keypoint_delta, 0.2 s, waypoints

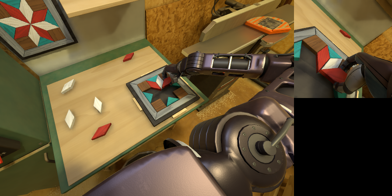R 106 468 397, -1 100 0, -52 0 85, 33, tips 13 16 105, 20 61 105, 5 61 105, -8 35 47, -18 35 43. Base. Head -32 58. Camera 524, 0 85 53, 100 0 0

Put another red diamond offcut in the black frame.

R499500501494499512510499487t501517497i499491498m500492498r500500500l500500500 B500500500
